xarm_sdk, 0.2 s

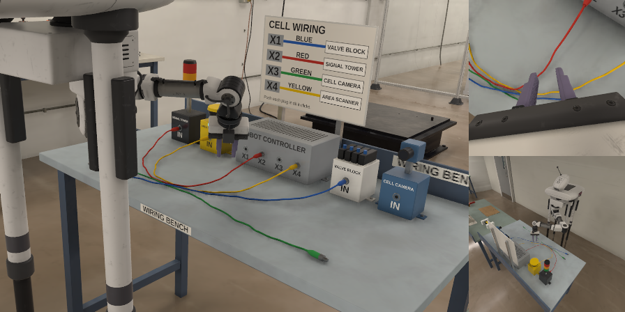R 706 2 110, 34 25 -90, 59 -81 0, 32. Base. Camera -467 -768 584, 80 50 -33, 55 -84 5
arm.set_servo_cartesian([705.9, 1.5, 109.7, -179.9, -25.3, 36.3])
arm.set_gripper_position(244)
base.move(0.0, 0.0, 0.0)

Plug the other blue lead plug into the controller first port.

arm.set_servo_cartesian([688.6, 53.3, 110.3, -179.6, -25.3, 43.2])
base.move(0.2, -0.1, 0.0)
